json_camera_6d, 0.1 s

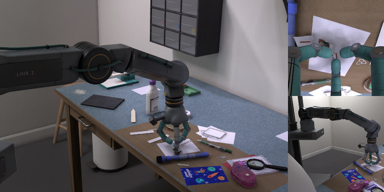R 106 167 1323, 4 93 36, -8 -36 93, 15, tips 0 -16 132, 14 8 133, -13 8 133. Camera 651, 1 -93 -37
{"arm": {"position": [0.106, 0.167, 1.323], "rotation": [-0.996, 0.065, -0.058, -0.077, -0.355, 0.932], "gripper": 0.015, "thumb": [0.000, -0.016, 0.132], "index": [0.014, 0.008, 0.133], "middle": [-0.013, 0.008, 0.133]}}

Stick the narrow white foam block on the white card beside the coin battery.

{"arm": {"position": [0.103, 0.167, 1.327], "rotation": [-0.997, 0.048, -0.063, -0.076, -0.387, 0.919], "gripper": 0.016, "thumb": [0.000, -0.016, 0.132], "index": [0.013, 0.008, 0.132], "middle": [-0.013, 0.007, 0.132]}}
